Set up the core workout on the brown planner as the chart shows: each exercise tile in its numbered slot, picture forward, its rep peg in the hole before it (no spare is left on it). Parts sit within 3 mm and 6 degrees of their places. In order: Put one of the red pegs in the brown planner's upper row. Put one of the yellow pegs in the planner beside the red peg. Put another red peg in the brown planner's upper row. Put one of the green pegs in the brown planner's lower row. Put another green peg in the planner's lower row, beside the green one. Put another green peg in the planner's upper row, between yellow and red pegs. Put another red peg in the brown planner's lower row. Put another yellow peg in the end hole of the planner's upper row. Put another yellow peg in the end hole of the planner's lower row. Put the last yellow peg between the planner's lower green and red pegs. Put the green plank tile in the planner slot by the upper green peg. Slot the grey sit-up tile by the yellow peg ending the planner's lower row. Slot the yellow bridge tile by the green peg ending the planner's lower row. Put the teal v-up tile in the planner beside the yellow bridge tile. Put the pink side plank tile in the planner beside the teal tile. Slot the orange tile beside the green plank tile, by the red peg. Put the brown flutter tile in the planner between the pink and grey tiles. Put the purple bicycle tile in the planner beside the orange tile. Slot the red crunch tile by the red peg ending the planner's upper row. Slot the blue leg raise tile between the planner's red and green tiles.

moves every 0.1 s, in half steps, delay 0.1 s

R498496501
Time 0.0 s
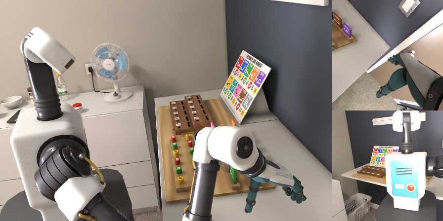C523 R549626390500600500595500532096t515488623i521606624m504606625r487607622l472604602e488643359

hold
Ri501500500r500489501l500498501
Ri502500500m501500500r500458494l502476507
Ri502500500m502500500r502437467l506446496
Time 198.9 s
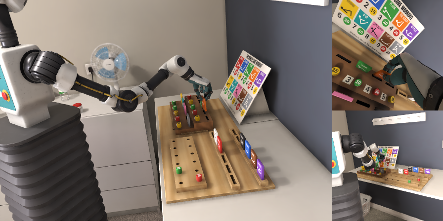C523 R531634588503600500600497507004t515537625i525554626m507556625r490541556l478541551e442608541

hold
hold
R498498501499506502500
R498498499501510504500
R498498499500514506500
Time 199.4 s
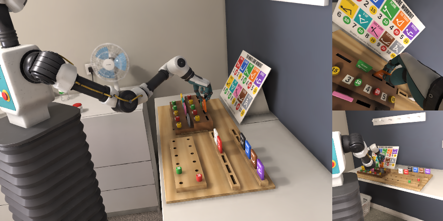C523 R531635588503600500600497506004t515537625i525554626m507556625r490543556l478541551e441608542

R499498498500512506500
R498502499499508504500
R498508499
R496512501
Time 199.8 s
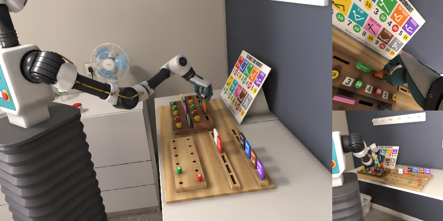C523 R531635588499600500600501498004t515537625i525554626m507556625r490543556l478541551e442605544

R496512499
R496508499
hold
hold
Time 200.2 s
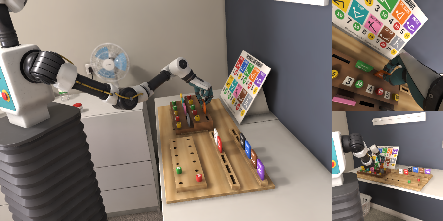C523 R531638588499600500600501497004t515537625i525554626m507556625r490543556l478541551e442606544

hold
R496506499
R496514499t502510497i498494498m499496498
R496514499t501503499i499498499m500499499
R498504499t500499500i500501500m500501500
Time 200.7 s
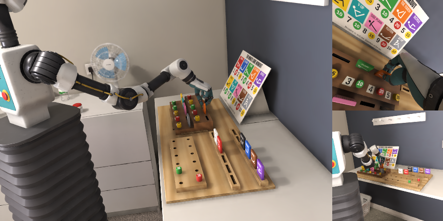C523 R531640588499600500600501497004t515537625i524554626m506556625r490543556l478541551e442606544

Rt500497500i500503500m500503500
R496494499t500495500i500505500m500505500
R496478499t500494499i500508499m500506500r500498504l500500503
R496462499t500497499i500506499m500503500r500499504l500499503
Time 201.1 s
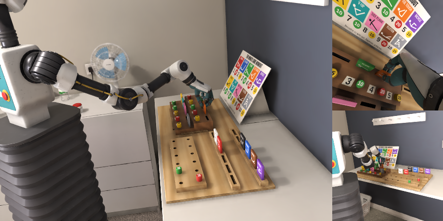C523 R531641588499600500600501497010t515534625i524557626m506559625r490543556l478541551e441606544

R498448499i500503500r500498507l501498506
R498450499l500499504
R498466499r500500503
Rr500500502l500500502
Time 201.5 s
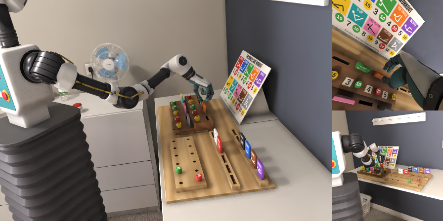C523 R531633588499600500600501497017t515531624i524563626m506563625r490541563l479540556e443604544

R496496501r500500502
hold
Rr500500502l501500501
R496496499 B500497495
B500489481
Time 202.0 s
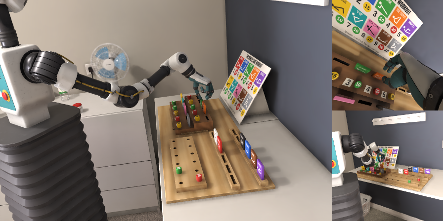C523 R531632588499600500600501497017t515531624i524563626m506563625r490541565l479540559e443604545

B500478463
Rl500499501 B499470450
B499468446
B499472453
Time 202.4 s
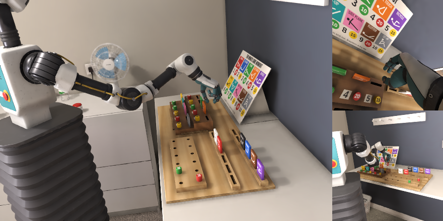C523 R541631568499600499599501488017t515531624i524563626m506562625r490541566l479539559e450604531

R494494500502500501500 B499482470
hold
hold
hold
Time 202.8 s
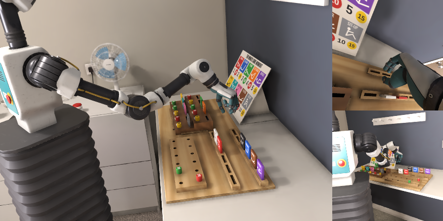C523 R551632542498600501598502479017t515531624i524563626m506562625r490541566l479539560e455604517

R500498500
hold
hold
hold
